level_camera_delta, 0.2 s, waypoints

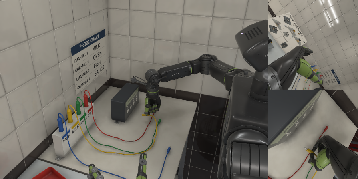R 72 749 1077, -19 82 -54, 28 57 77, 0, tips 19 34 108, 19 53 109, 7 44 63, -10 43 56, -22 42 51. L -33 419 414, -24 -13 96, 97 -11 22, 96, tips 15 12 123, 21 -106 124, 4 -106 125, -13 -107 122, -28 -104 102. Base. Camera 797, 0 48 88, 100 -1 0

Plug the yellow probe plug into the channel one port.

R456500524500500500499t501520486i505479483m500500500r500500501l500500500 L499500500 B500500500
